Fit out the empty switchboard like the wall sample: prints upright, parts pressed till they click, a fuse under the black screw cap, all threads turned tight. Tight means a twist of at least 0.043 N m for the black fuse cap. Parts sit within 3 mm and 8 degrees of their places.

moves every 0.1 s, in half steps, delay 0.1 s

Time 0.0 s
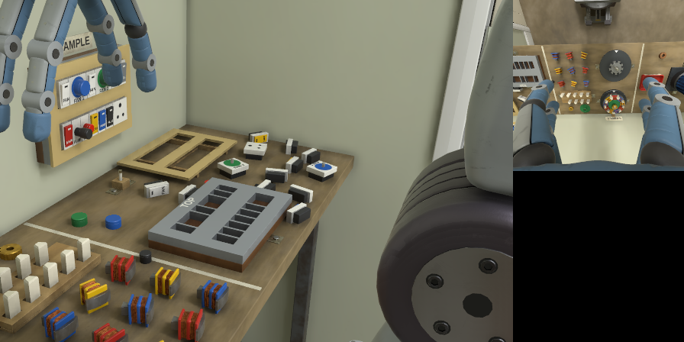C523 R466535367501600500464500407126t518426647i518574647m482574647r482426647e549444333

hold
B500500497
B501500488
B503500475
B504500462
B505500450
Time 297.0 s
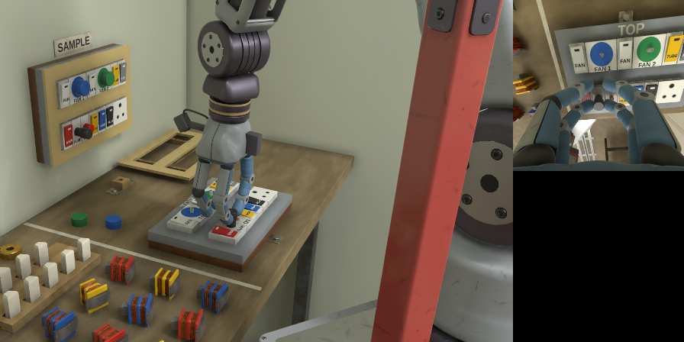C523 R493603451497600502552500585012t518486646i518514647m482515647r482485647e527458416

R513500509500612500500m500494497
R512500505500600500500
R512500503500584500500r500507498
R506500504500552500500m500493498
R502500502
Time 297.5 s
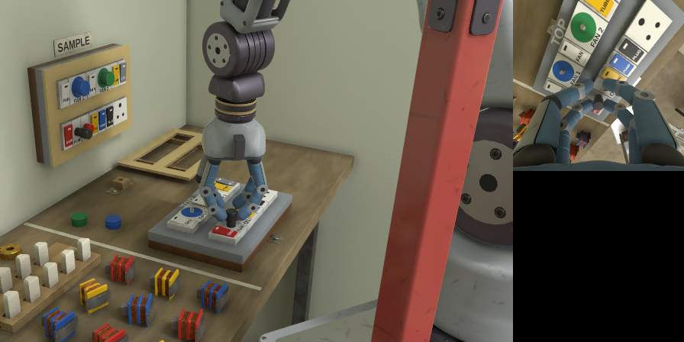C523 R496603453500600503599500515012t518486646i518514647m482514646r482485647e528458417

Rr500508497
hold
Rt500498500i500502500m500495498r500506497
Rt500495500i500506500m500499498r500502497
Rt500492500i500509500m500504498r500497497
Rt500491500i500510500m500508498r500493498
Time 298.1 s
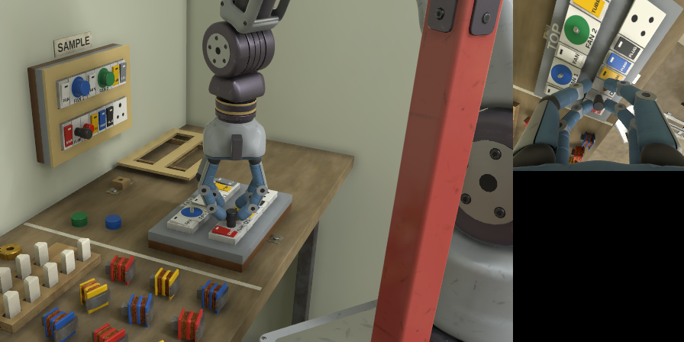C523 R496603453500600503599500512018t518483646i518517647m482515646r482484646e528458417

R502500500m500509499r500492499
Rm500508501r500493501
Rr500495502
Rm500502502
hold
hold
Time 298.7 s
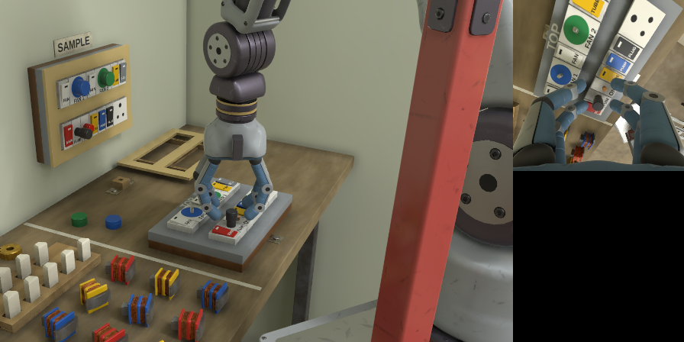C523 R496603453500600503599500512034t518475646i518526647m482526646r482474646e528458417

R498492500500486500500
R496484500500474500500t500501500i500498500m500498500r500501500
R494478500500468500500t500505500i500495500m500494500r500504500
R494480500500468500500r500504500
R496488498500478500500t500505500i500495500m500494500r500504500
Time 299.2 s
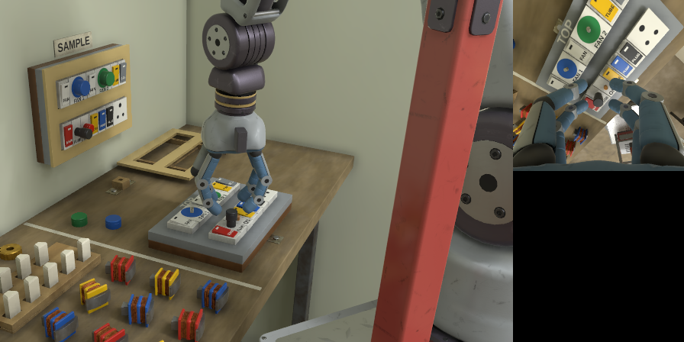C523 R496600453499600503596500529029t518478646i518523647m482522647r482476646e530457415

Rt500505500i500495500m500494500r500504500
R500500500t500505500i500495500m500494500r500504500
Rt500505500i500495500m500494500r500504500
Rt500505500i500495500m500494500r500504500
Rt500505500i500495500m500494500r500504500
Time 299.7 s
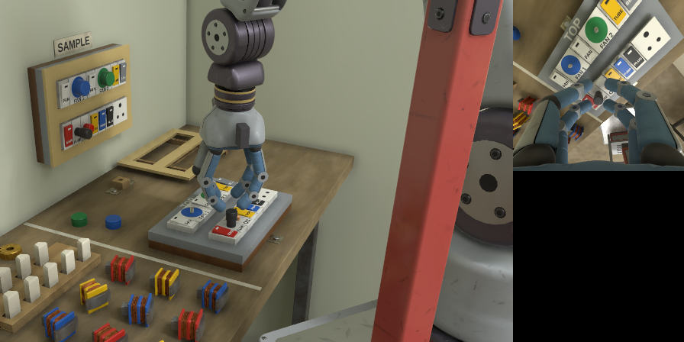C523 R495599453499600503594500535014t518486646i518516647m482514647r482482646e531456414

Rt500505500i500495500m500494500r500504500
Rt500505500i500495500m500494500r500504500
Rt500505500i500495500m500494499r500504500
Rt500505500i500495500r500504500
Ri500495500m500498500r500504500
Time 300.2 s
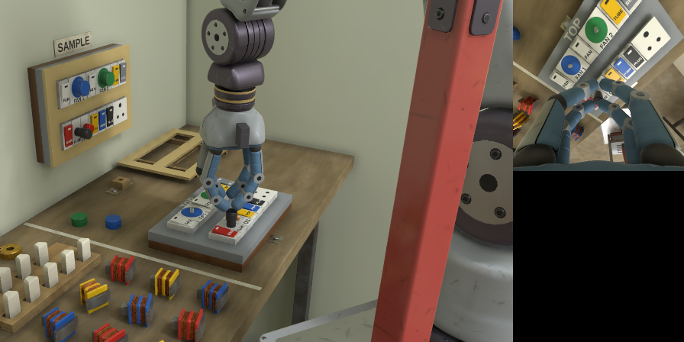C523 R495599453499600503594500535001t518493646i518509647m482506647r482487646e531456414

R500502500r500504500
R500508500i500496499r500505500
R500516500r500505500
R500524500m500498499r500501499
R502532500500502500500t500505498i500492497m500494498r500505498
R504536502502512500500m500493498
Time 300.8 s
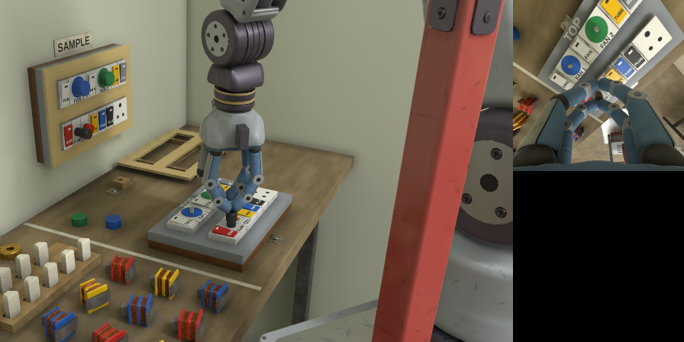C523 R495600453499600503594500535000t518494647i518507648m482505646r482491646e530457415

R504538502502526500500
R508538501502546500500i500493497
R512536501504562500500
R512536499506572500500
R512536499506574498500t500504498
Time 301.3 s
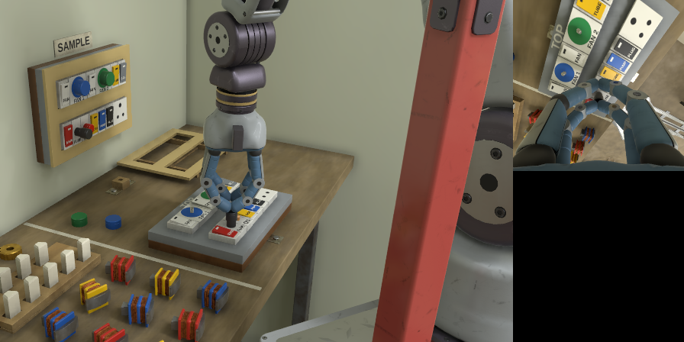C523 R496600454499600501600500507000t518495647i518507647m482504644r482492644e530457416

R512536497504574498500i500494497m500495501
R512534497504568498500
R510534497506544498500m500496501r500502501
R506534500506520496500t500503498
Rm500497502r500501502
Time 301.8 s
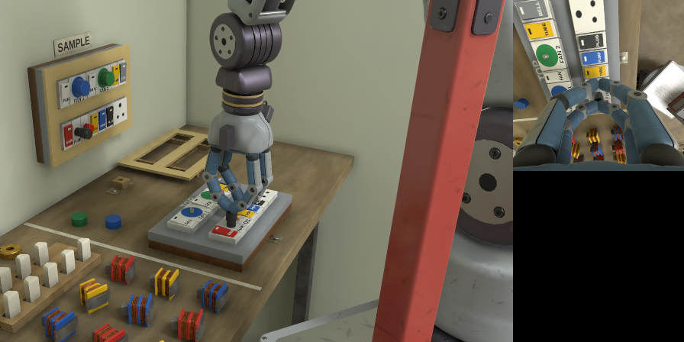C523 R499601453500600501588501453000t518495647i518507647m482504643r482493643e531457416

Rm500498502r500501502
R502530502r500500502
R502522502i500495497m500499502
R502508502r500499502
R500488502504498498500t500503498i500495498m500500502
R494472502504492500500i500496498r500499501
